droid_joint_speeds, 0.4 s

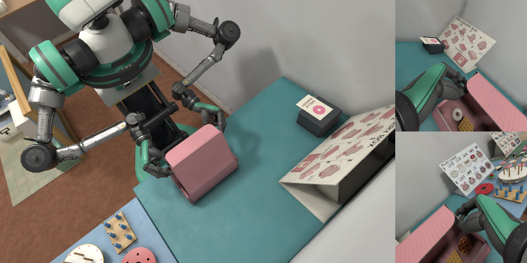R joints 58 48 -85 129 -15 -91 165, 501 -103 893, 77 43 -47, 49 -87 1, 3, tips 18 36 124, 26 56 127, 7 52 125, -10 43 56, -22 42 51. L joints 56 48 -83 130 -15 -92 164, 500 108 894, 78 -42 -47, -48 -88 0, 2, tips 19 -37 125, 26 -56 127, 6 -52 124, -10 -43 56, -22 -42 50. Torso joints 224. Camera 921 -145 1633, -53 23 -82, 60 78 -17

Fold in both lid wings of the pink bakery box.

[-0.56, 0.10, 0.12, -0.09, -0.73, 0.37, 0.29, 1.00, 0.000, 0.000, 0.000, 0.000, 0.000, 0.000, 0.000, 0.000, 0.000, 0.000, 0.000, 0.000, 0.000, 0.000, 0.000, -0.52, 0.09, 0.07, -0.09, -0.72, 0.34, 0.30, 1.00, 0.000, 0.000, 0.000, 0.000, 0.000, 0.000, 0.000, 0.000, 0.000, 0.000, 0.000, 0.000, 0.000, 0.000, 0.000, 0.000]
